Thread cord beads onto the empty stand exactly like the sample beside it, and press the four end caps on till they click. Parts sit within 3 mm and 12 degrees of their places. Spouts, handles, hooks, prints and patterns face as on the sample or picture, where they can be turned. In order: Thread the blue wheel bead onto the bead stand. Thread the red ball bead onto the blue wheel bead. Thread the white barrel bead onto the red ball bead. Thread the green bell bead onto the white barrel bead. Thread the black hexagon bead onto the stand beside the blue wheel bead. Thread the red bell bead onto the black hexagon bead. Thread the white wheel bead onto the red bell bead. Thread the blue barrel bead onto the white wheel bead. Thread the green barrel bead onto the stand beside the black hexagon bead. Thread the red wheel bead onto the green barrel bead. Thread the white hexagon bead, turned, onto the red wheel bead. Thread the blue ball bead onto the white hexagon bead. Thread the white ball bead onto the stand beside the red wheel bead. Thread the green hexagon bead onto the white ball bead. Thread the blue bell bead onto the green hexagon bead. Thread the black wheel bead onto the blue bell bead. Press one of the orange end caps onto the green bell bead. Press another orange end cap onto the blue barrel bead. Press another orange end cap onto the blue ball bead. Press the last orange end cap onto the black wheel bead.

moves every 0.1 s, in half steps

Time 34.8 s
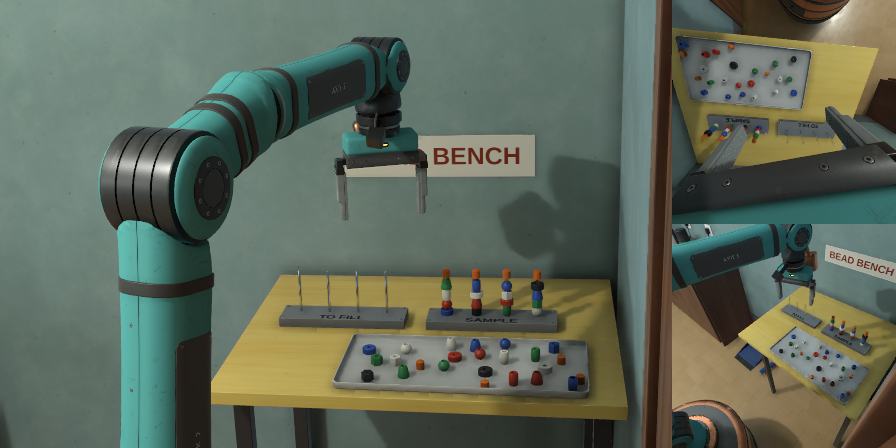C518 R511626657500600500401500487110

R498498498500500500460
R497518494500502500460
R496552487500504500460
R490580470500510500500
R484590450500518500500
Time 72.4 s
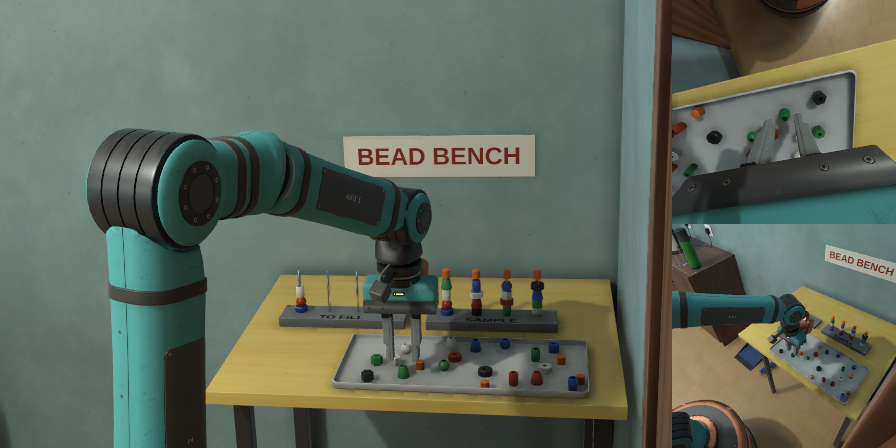C518 R517679639500600500402500518028

R498510498
R498520498
R500522498
R500522498
R500518498
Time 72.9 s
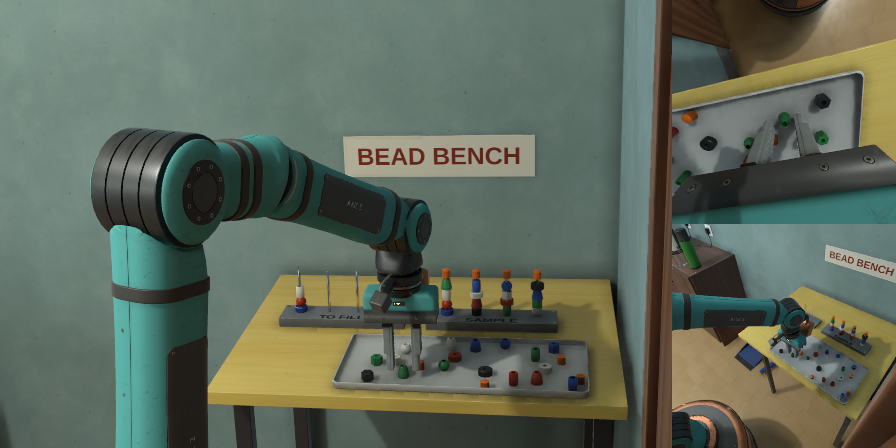C518 R517683639500600500402500518028

R498514498
R498508498
hold
hold
R500498498500500500495
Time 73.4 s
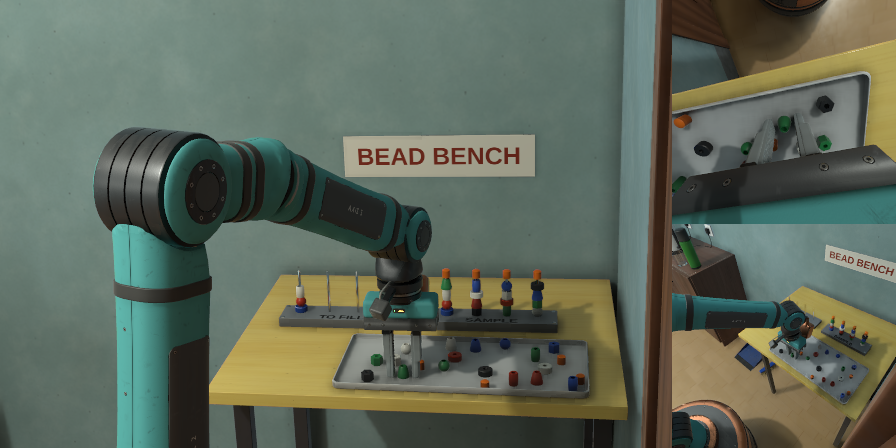C518 R516686639500600500402500518028

hold
R500496498500500500495
R498496498
R498496498500500500495
hold
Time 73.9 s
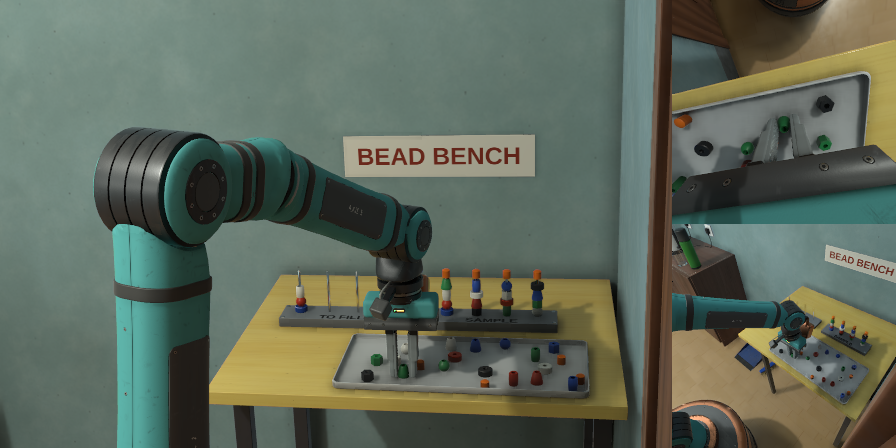C518 R516686639500600500402500518018

hold
hold
R500492498502502500505
R498482500
R493460507
R484438521
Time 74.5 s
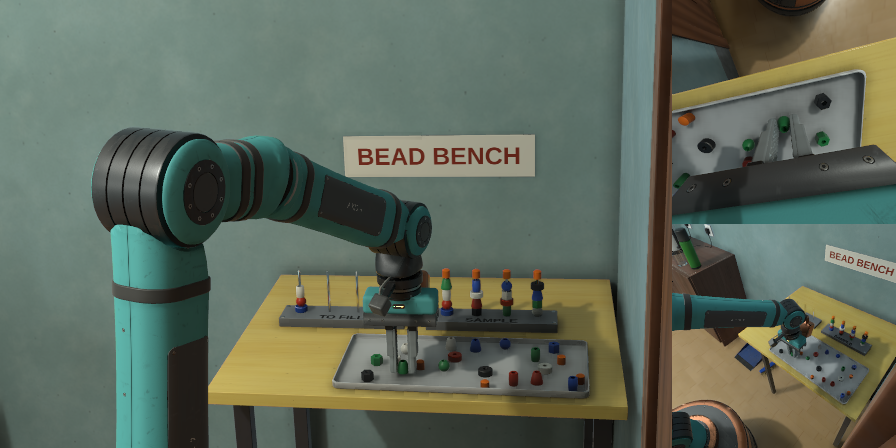C518 R516683639500600501402500518017

R471420540
R458414559
R449418575
R444428584
R440446591
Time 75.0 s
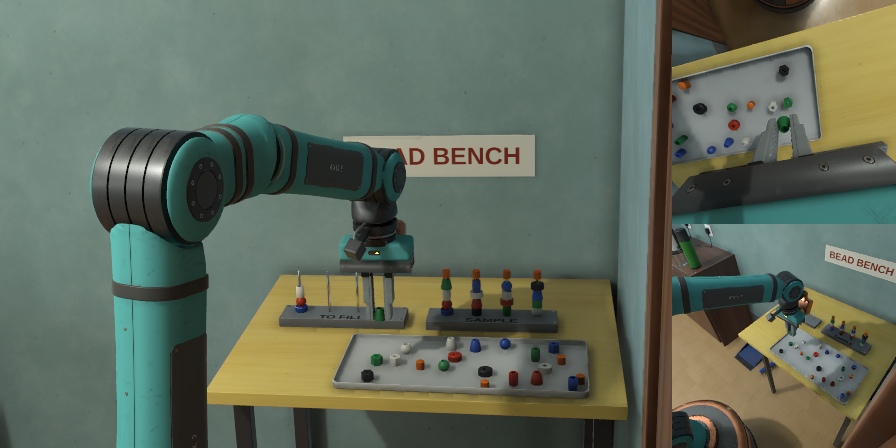C518 R507666653501600500402500518017

R436464595
R433480600
R431492600
R431496600
R431498600
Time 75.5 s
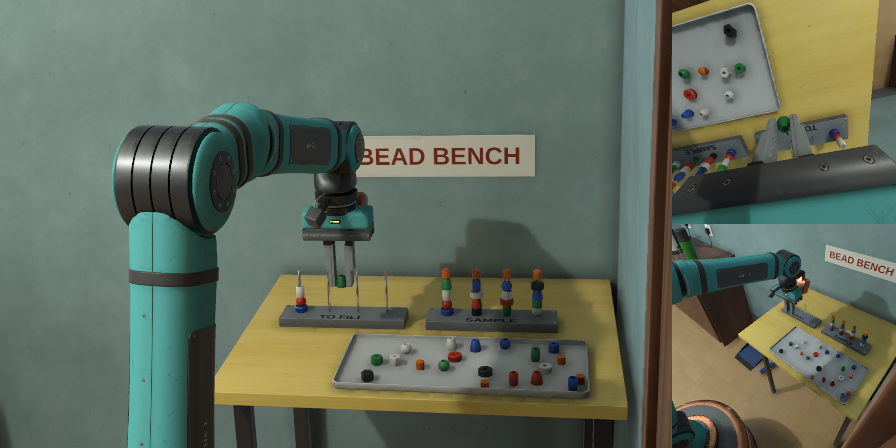C518 R492661677500600500402500518017

R432498602
R433498600
R438496593
R446496581
R460498556
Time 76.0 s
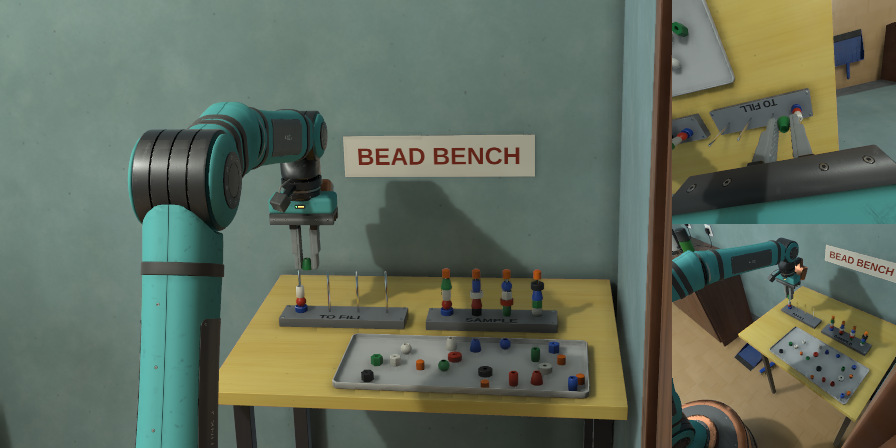C518 R478661699500600500402500518017

R475498531500500500500
R490496512
R496496503
hold
hold
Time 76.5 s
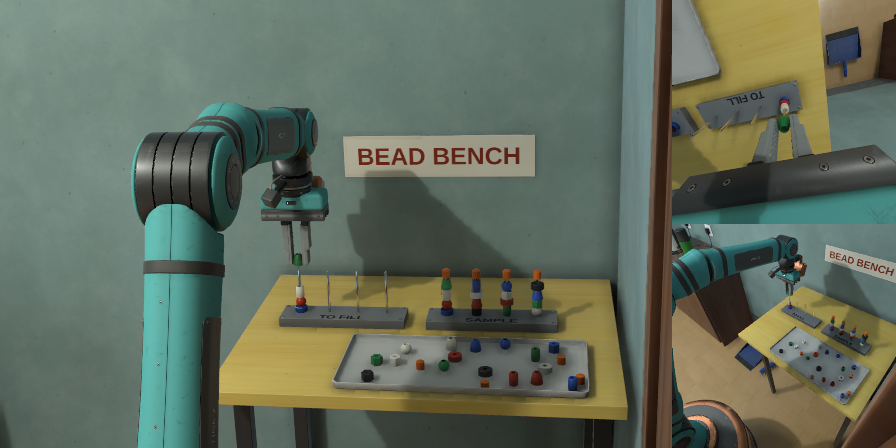C518 R475661704500600500402500518017

R498504498
R498508498
R498514498
R498516498
R498520498
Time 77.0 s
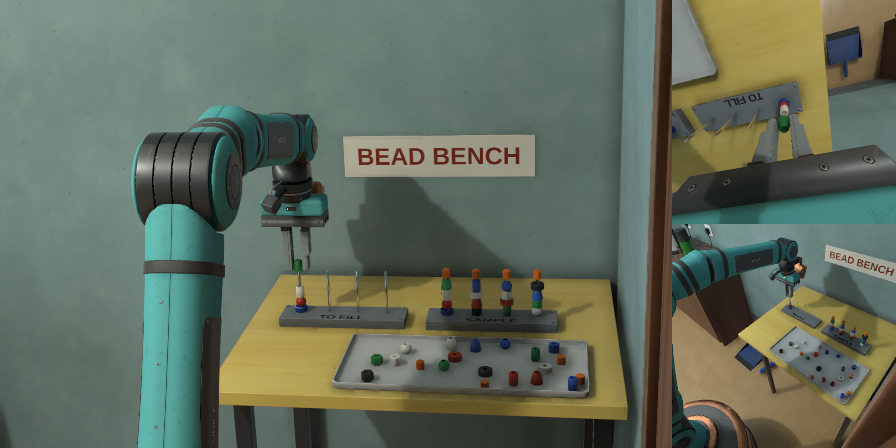C518 R474664704500600500402500518017

R498520498
R500524498
R500528498
R500526498
R498520498
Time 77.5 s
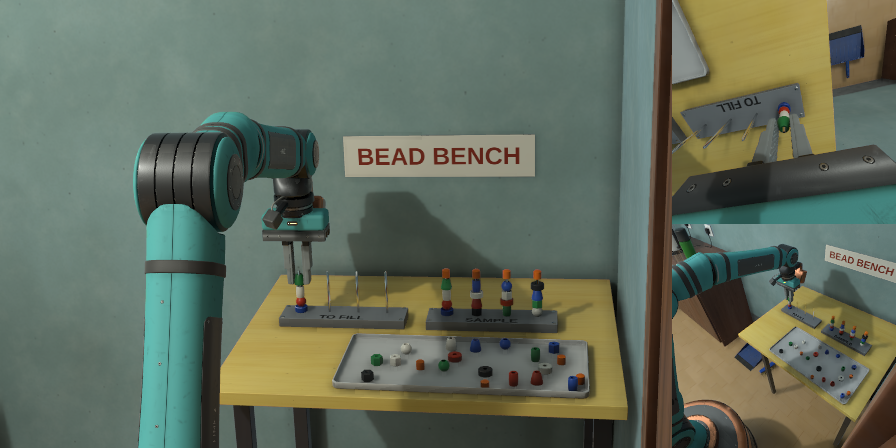C518 R475670704500600500402500518017

hold
hold
hold
R500498498500500500511
hold
hold
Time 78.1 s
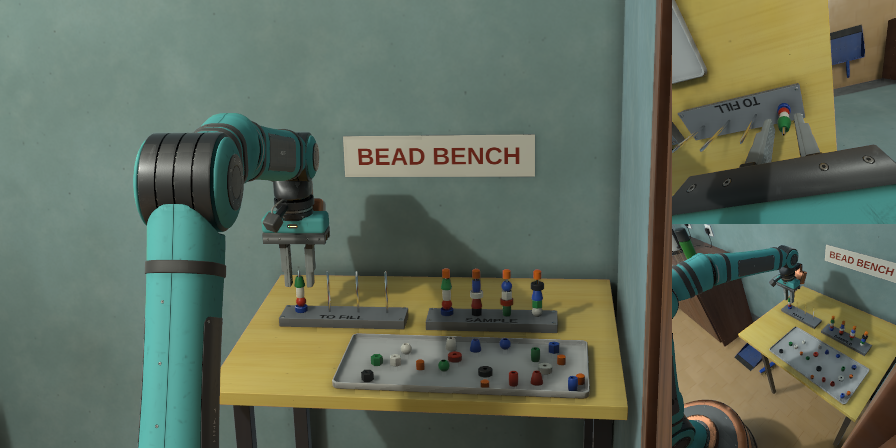C518 R475672704500600500402500518028

hold
R498492498
R498486498
R499470496
R500450492
R507444474500498500500
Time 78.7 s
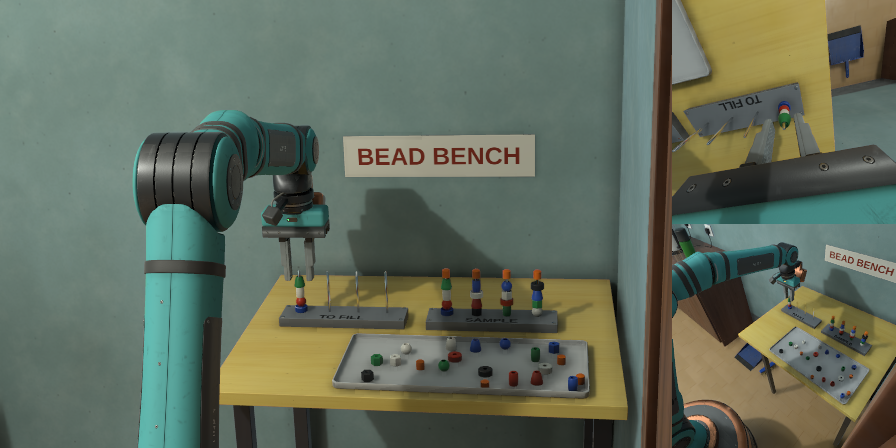C518 R475667704500600500402500518028

R519454448
R530472421500498500500
R539486400500498500500
R545494386500496500500
R547498382500496500500
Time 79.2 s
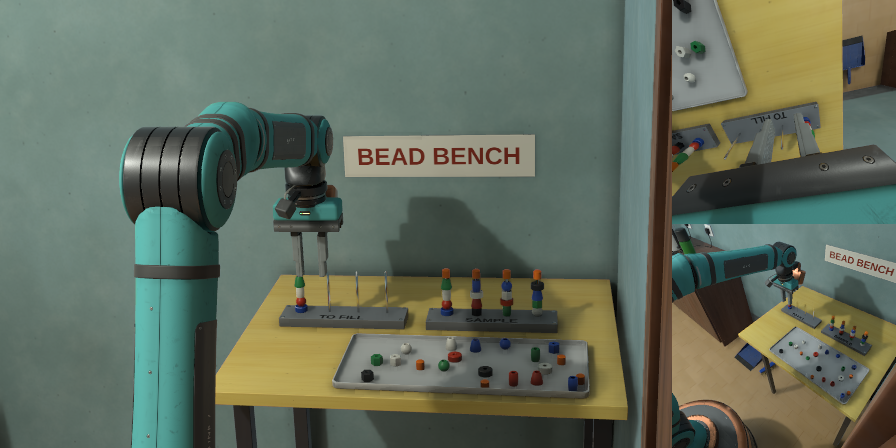C518 R482661686500600500401500516028

R547498381500496500500
R548496381
R547502382500496498500
R547510382
R544528387500496498500
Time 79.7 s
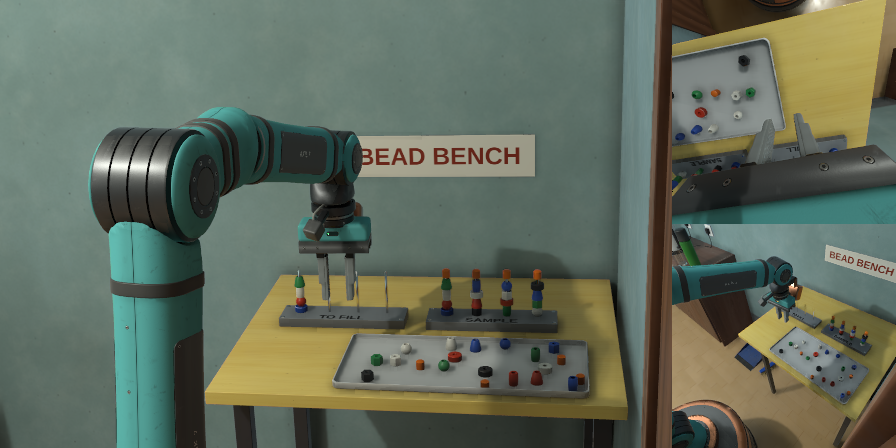C518 R493662659500600501401500513028

R542546393
R536564407498496500500
R530572422
R521564443
R510544467
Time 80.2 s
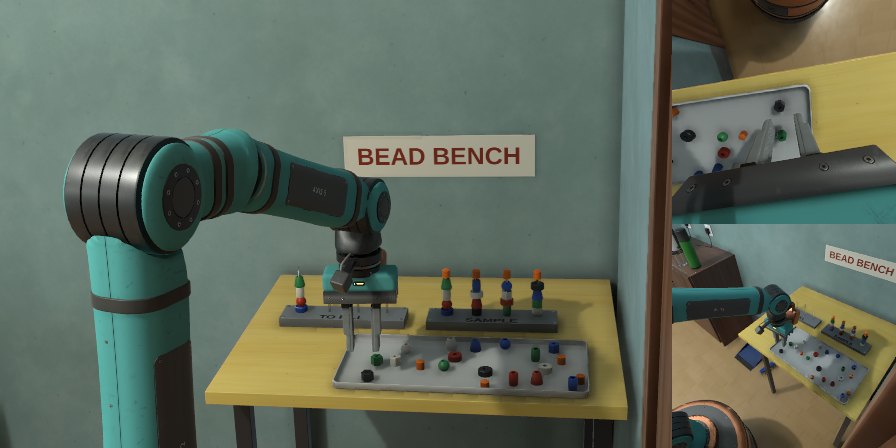C518 R501675640500600500401500511028

R504520485
R500506496
hold
hold
hold
R498496498502494500500
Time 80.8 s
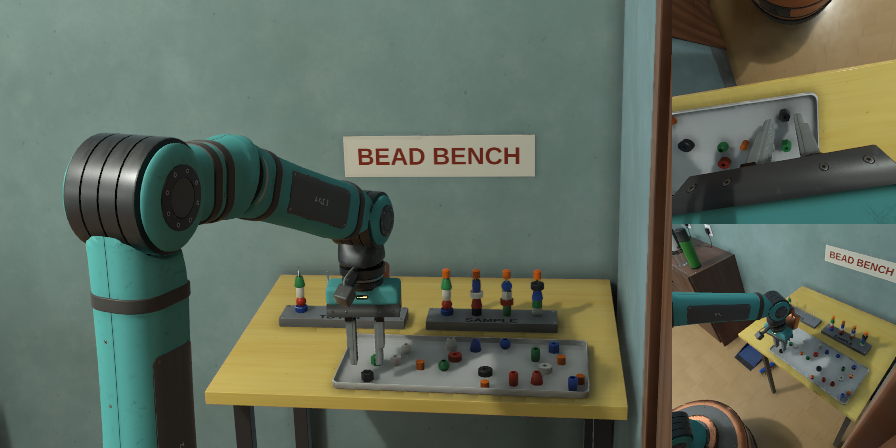C518 R502679637500600500401500511028

R498498498502490500500
R498504498500490500500
R498512498500494500500
R500518500500496500500
R500522498
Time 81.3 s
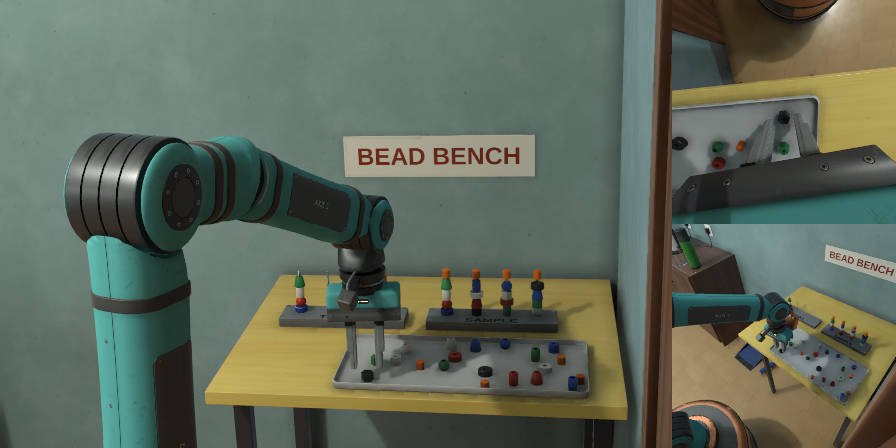C518 R502682637500600500400500505028

R498522498
R498520498
R498514498
R500508498
hold
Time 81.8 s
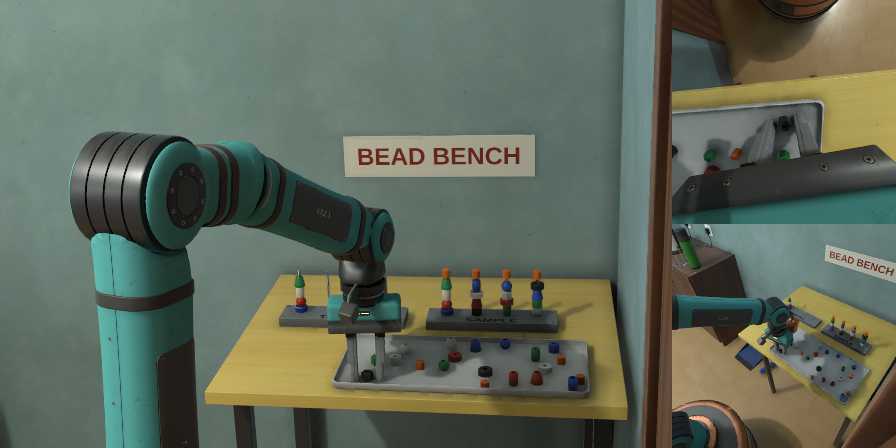C518 R502686637500600500400500505028

hold
R498498498500500498495
hold
R498496498500500500495
hold
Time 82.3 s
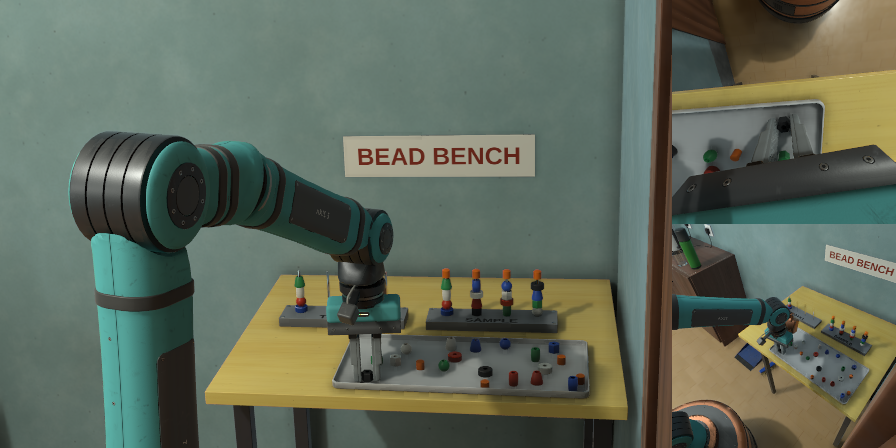C518 R502686637500600500400500505018

R500496498500500500495
R498498498
hold
hold
R500498498500500500495
hold
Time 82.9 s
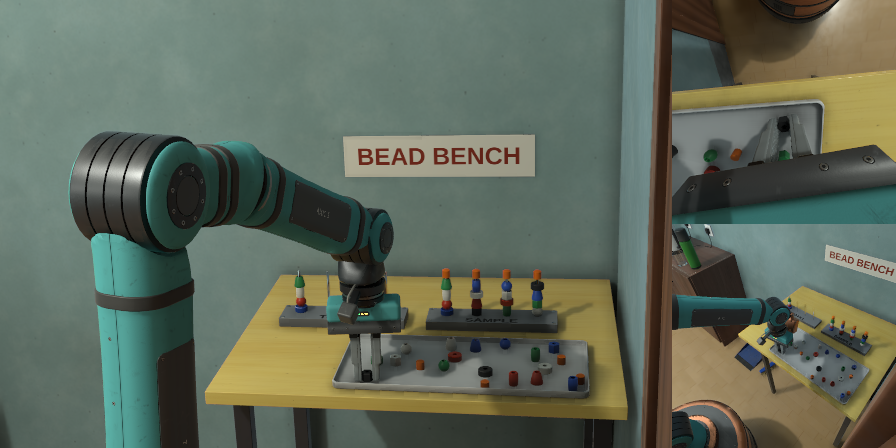C518 R502686637500600500400500505016

hold
R498492498
R498482500
R495460510502498500500
R491438524502496500500
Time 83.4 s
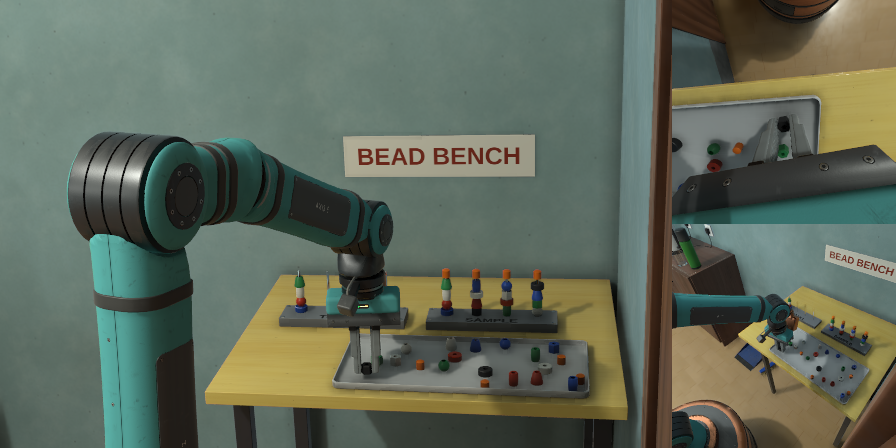C518 R502683638500600500400500505016

R486420549500492500500
R483414571500488500500
R478418587500484500500
R476426596500482500500
R474444603500480500500
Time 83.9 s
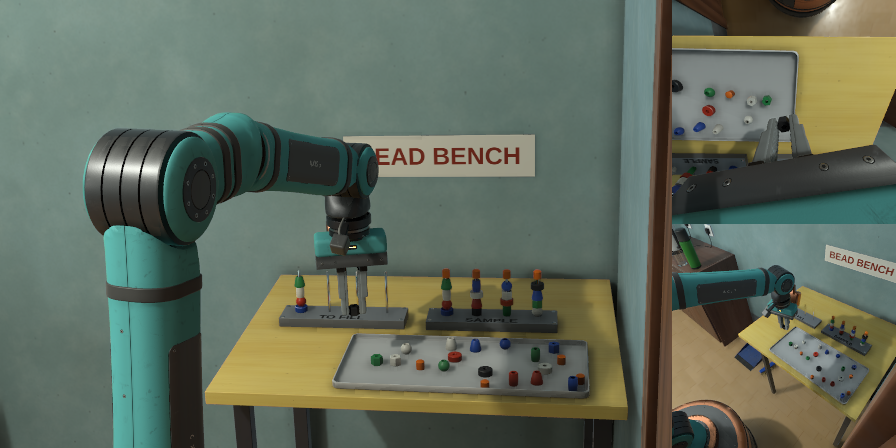C518 R498664656501600500400501493016

R472462611500480502500
R470480616500480502500
R472490617502480500500
R470498619502480500500
R470498617502480500500
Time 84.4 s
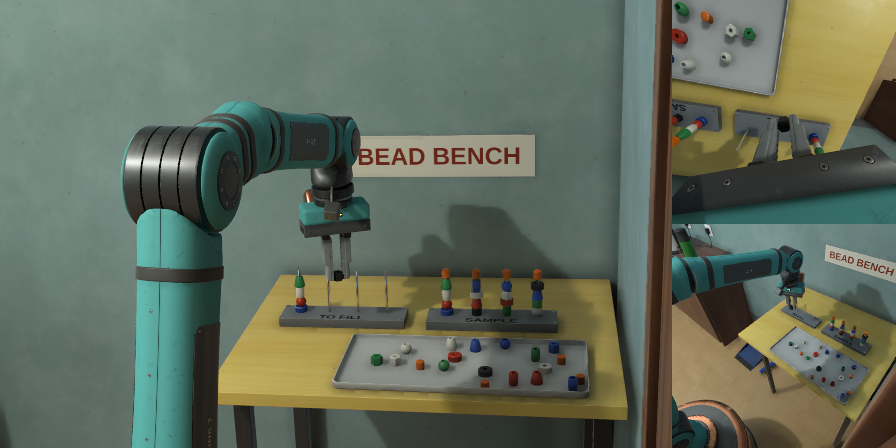C518 R491661684500600500403500477016

R472498609500480500500
R476498595502482500500
R483498566502488501500
R490496537502494501500
R495494515
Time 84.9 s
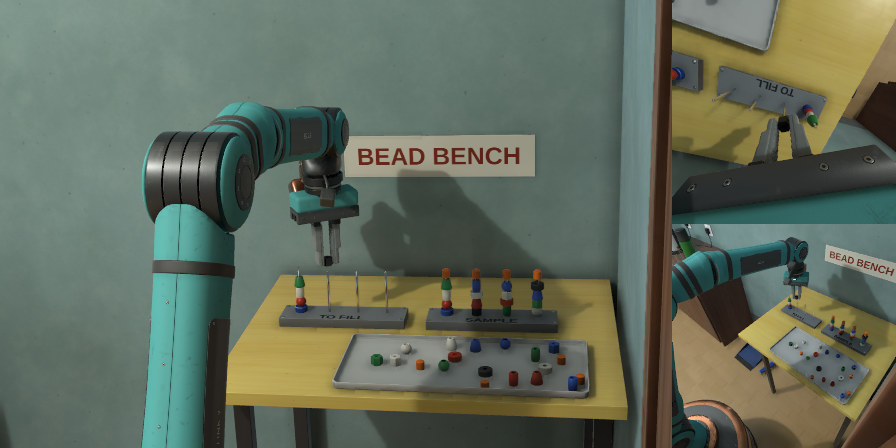C518 R487661701500600500406500467016

hold
R498498499
hold
hold
R498504499
R498510499
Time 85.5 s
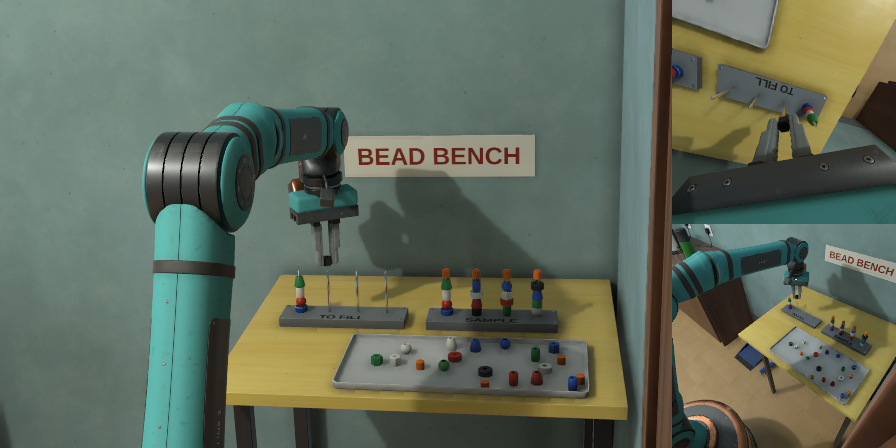C518 R487661702500600500406500467016

R498516499
R499516497
R497518497
R497522497
R499534497
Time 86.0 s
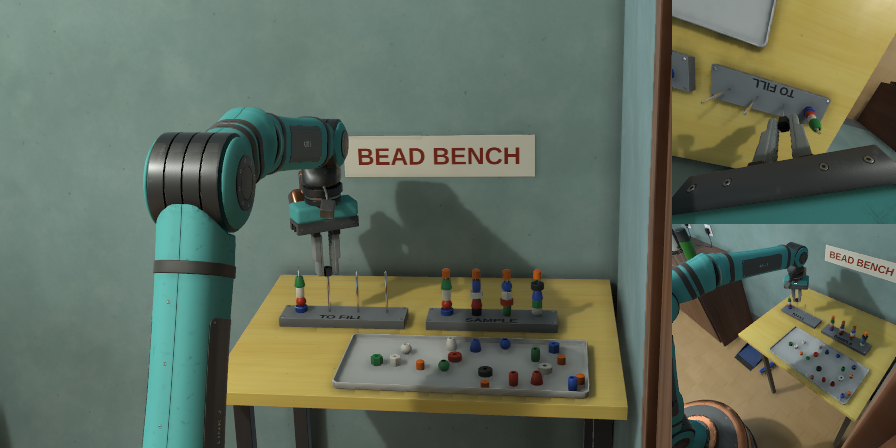C518 R487666702500600500406500467016

R499546497
R499556497
R498556499
R499550497
R499542497
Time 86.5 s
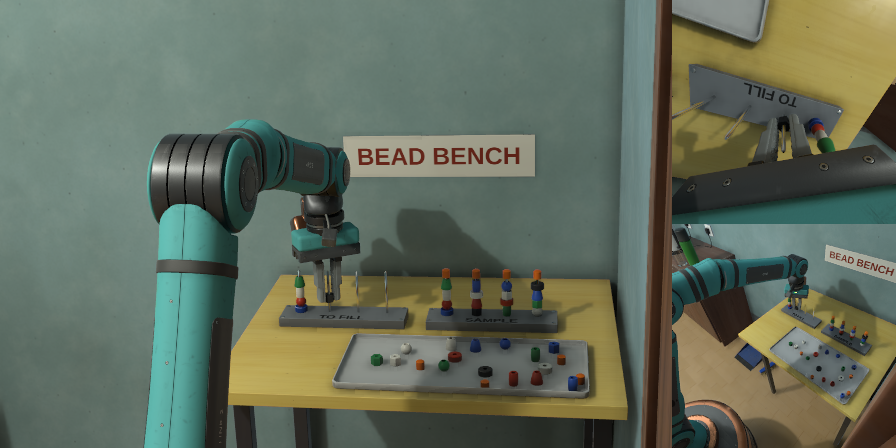C518 R487679702500600500406500467016

R499530497
R498520499
R498510499
hold
hold
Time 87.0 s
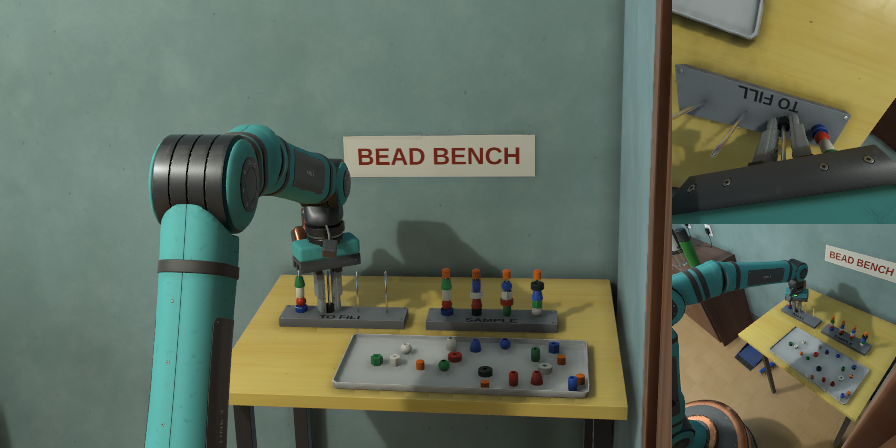C518 R487683702500600500406500467016

R499498497500500500512
hold
hold
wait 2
R499490497
R499480497501498498500
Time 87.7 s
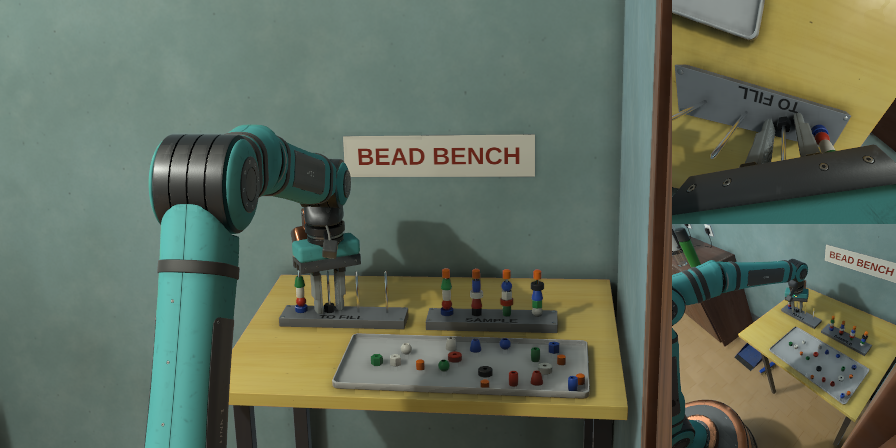C518 R487683702500600500406500467028

R499454497
R499430497
R505408493
R514400484500502500500
R534400465500504500500
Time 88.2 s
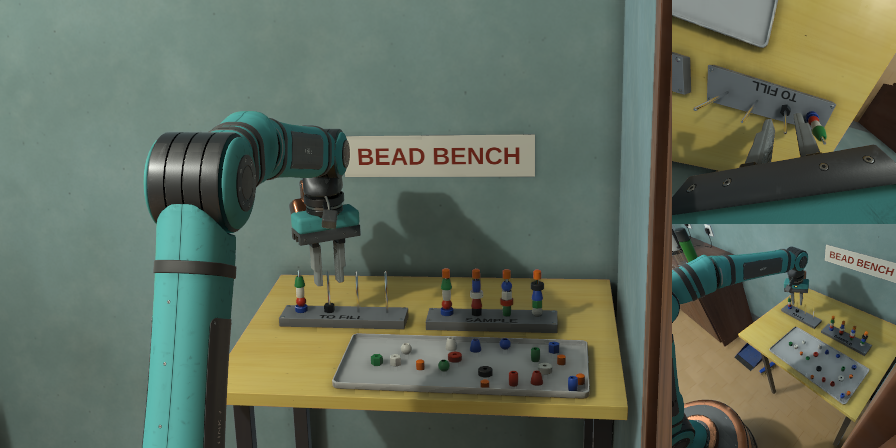C518 R488668700500600500406501466028

R553410447500506500500
R574434428500508500500
R585456419500508500500
R592480412498508499500
R592490411498508499500
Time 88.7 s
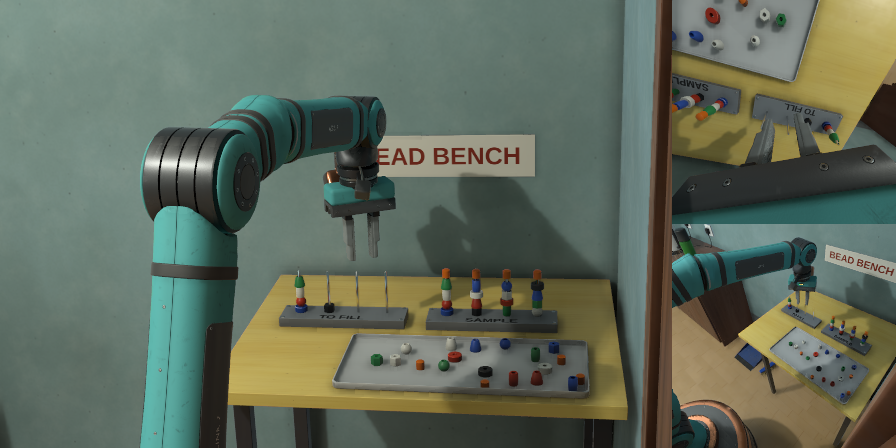C518 R503654687500600501404500471028

R591496410500510500500
R592496410500510500500
R592498408501510498500
R592498409499508498500
R592498410498508498500
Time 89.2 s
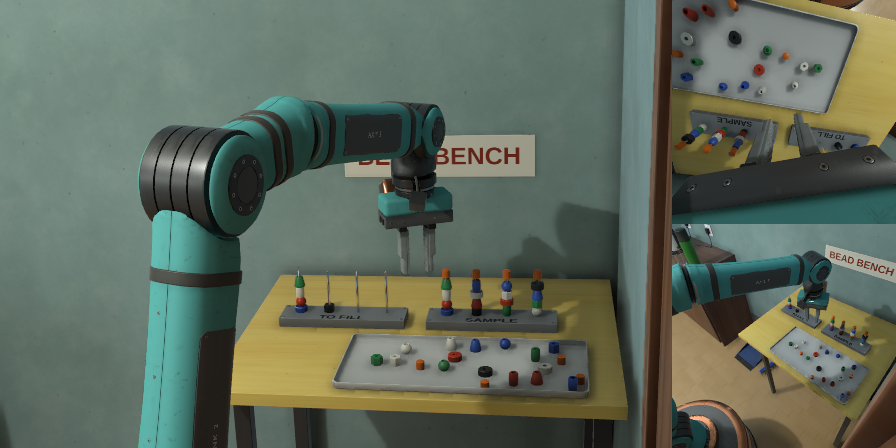C518 R527654664500600501402500479028

R593498412498508500500
R593504413500510500500
R592514413500510498500
R586536415500508498500
R581554421498506498500
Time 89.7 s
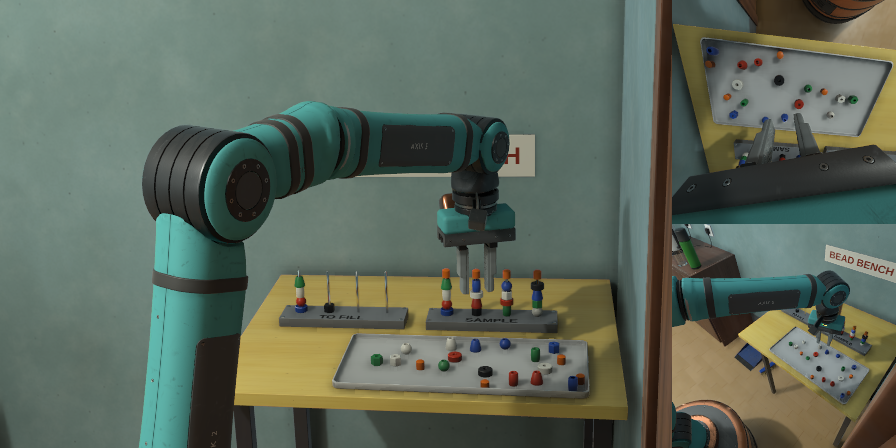C518 R548657645500600501401500486028

R577570426498506500500
R572578431498508500500
R562580439
R550574449500506498500
R532554465
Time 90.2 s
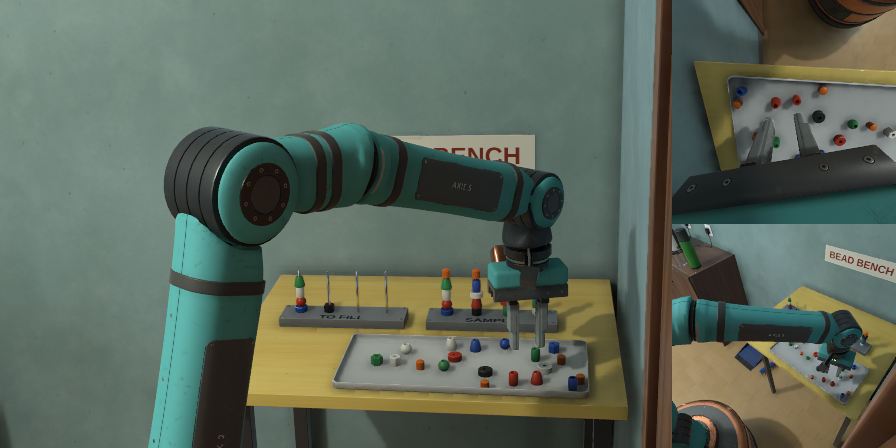C518 R564675630500600500400500491028

R516532481
hold
R500502498
hold
hold
R498504500
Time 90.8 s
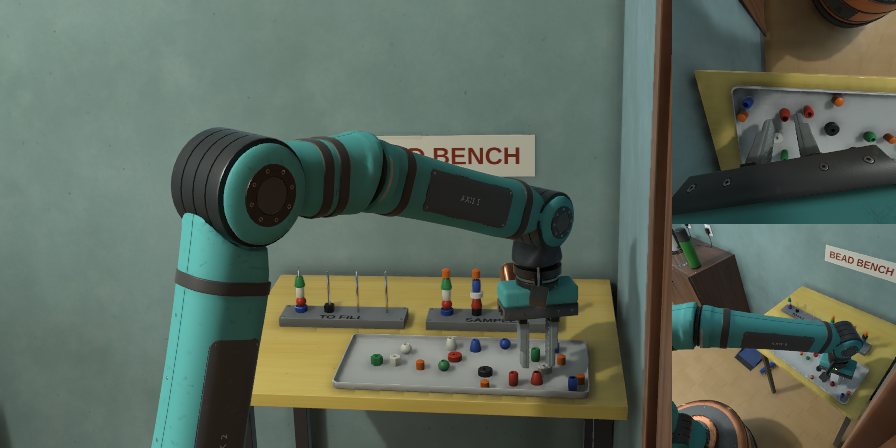C518 R567679627500600500400500492028

R498512500
R498520500
R498522498
R498522498
R498518498
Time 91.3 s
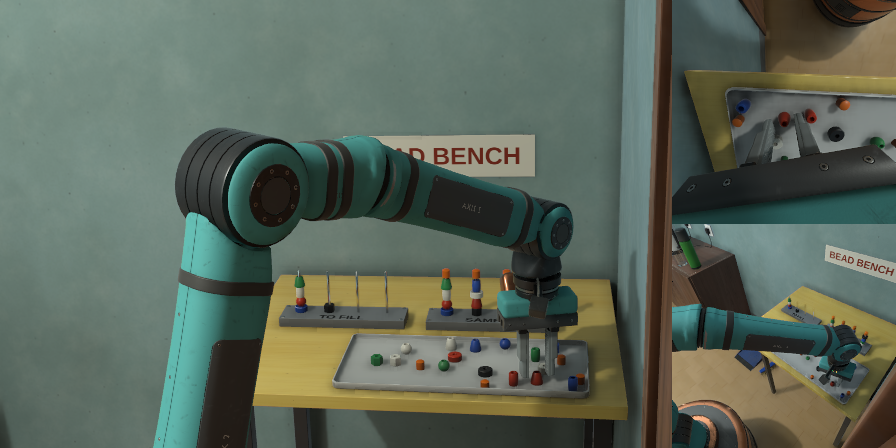C518 R566684628500600500400500492028

R500512498
R500506498
R498502498
hold
hold
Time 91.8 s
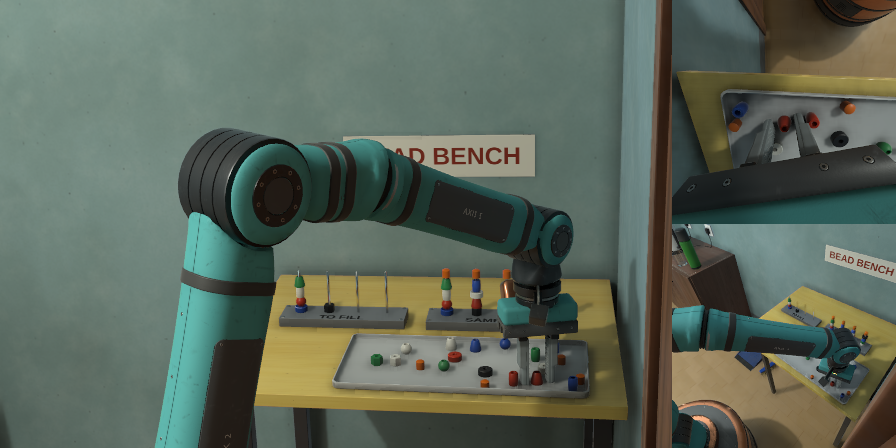C518 R566686628500600500400500492028

R498496498500500500495
hold
hold
hold
hold
R500498500500500500495
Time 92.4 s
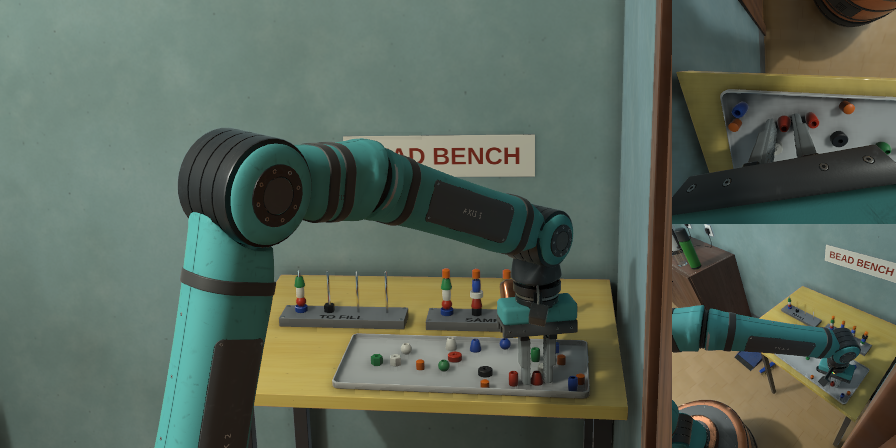C518 R566686628500600500400500492019

hold
R500498498500500500495
hold
R498496498502500500495
hold
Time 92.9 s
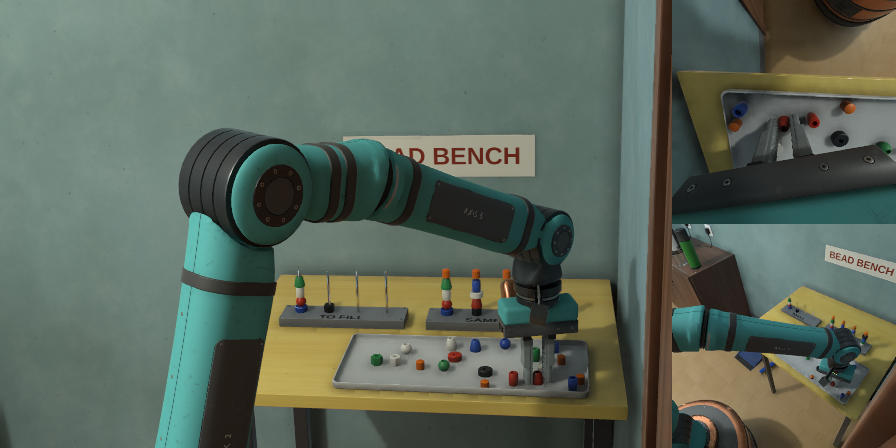C518 R567686628500600500400500492018

hold
R498498498
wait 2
R498492498
R498482498
R496458500
R492436505
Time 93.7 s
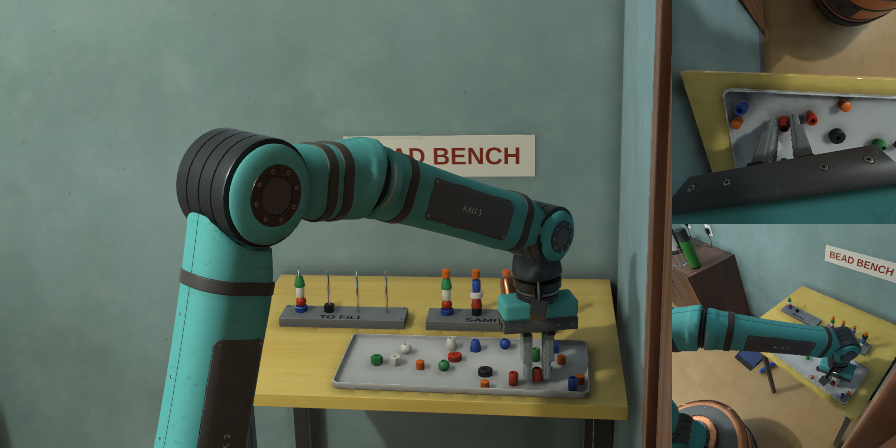C518 R566683628500600500400500492018

R476416520
R459410537498500500500
R439414553
R427426564
R418448572
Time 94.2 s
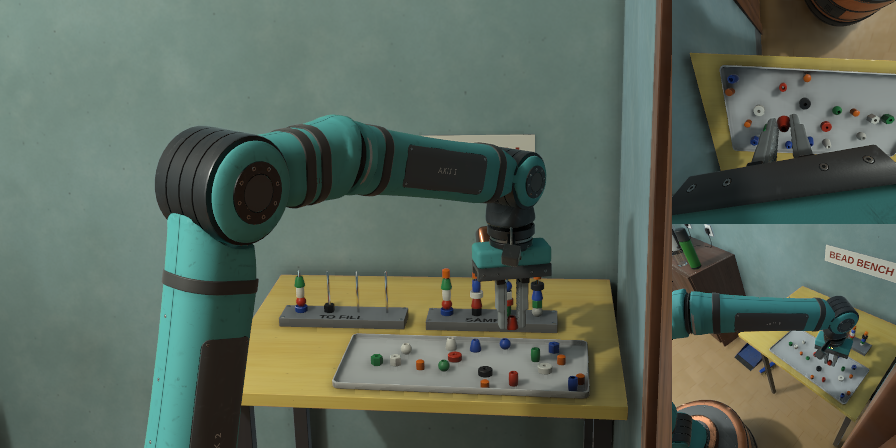C518 R556665637500600499400500492018

R413466577
R411484581
R409492583
R409498581502500500500
R407498581
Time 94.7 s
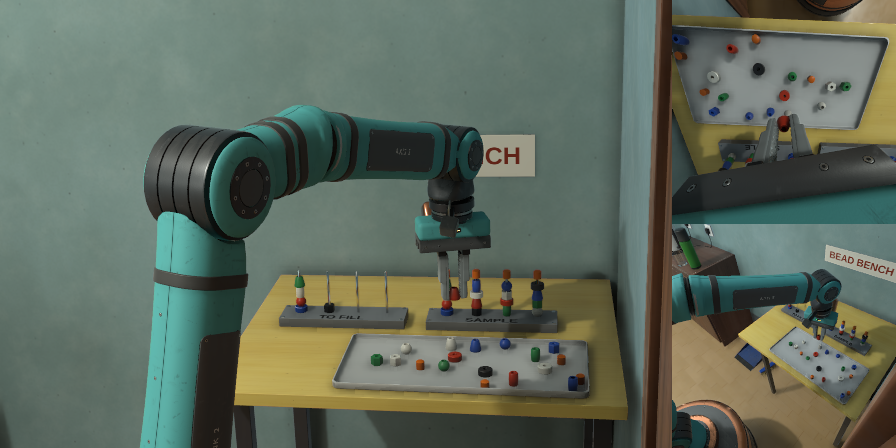C518 R536661656500600499400500492018

R407498581
R409498583
R409498583
R409498583
R407496581
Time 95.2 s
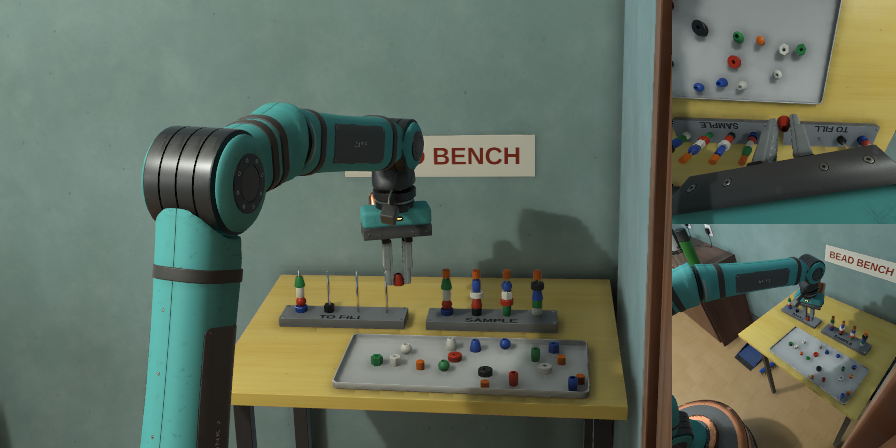C518 R515661676501600499400501492018

R409498581
R409498583
R409498581
R416498575
R427498564
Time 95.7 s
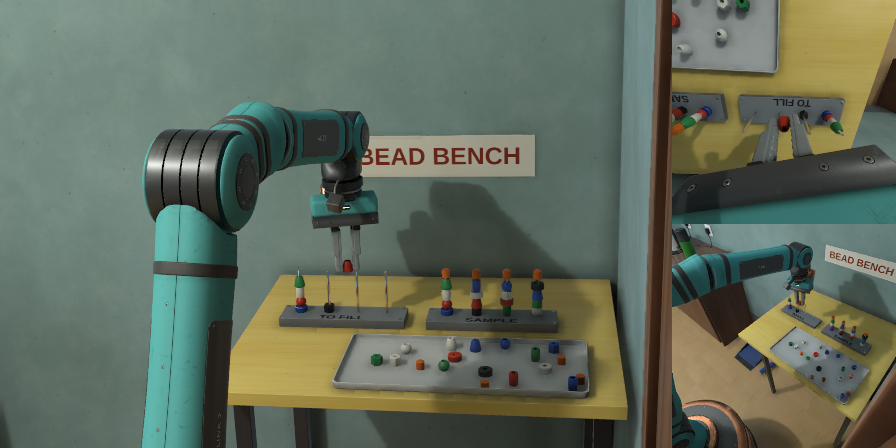C518 R494661695501600500400501492018

R448498546
R468496525
R487496509
hold
hold
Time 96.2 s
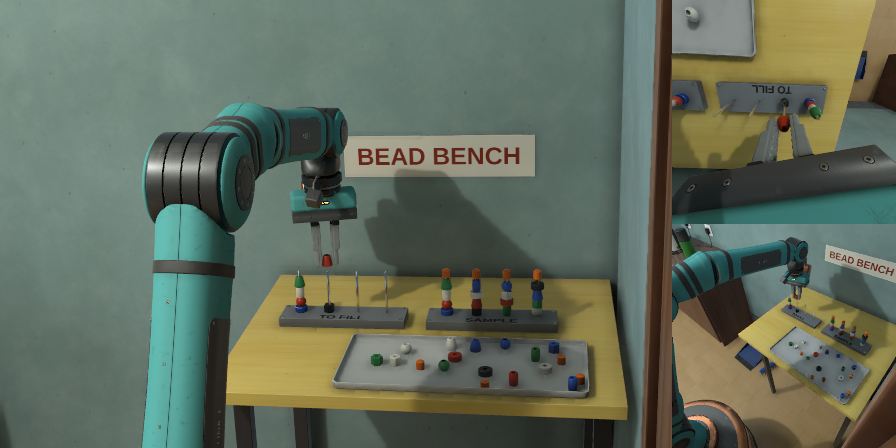C518 R487661701500600500400500492018

hold
R498504500
R496510500
R496516500
R498516498
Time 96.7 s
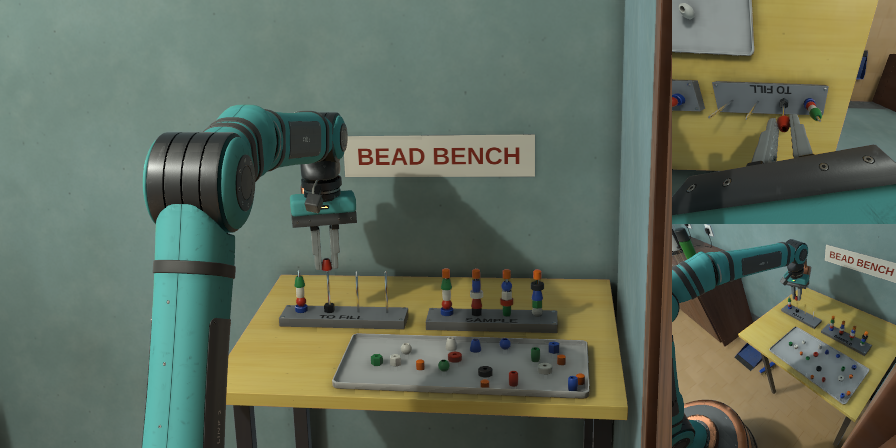C518 R487664702500600500400500492018

R498522498
R500528498
R498542498
R498550498
R498552498
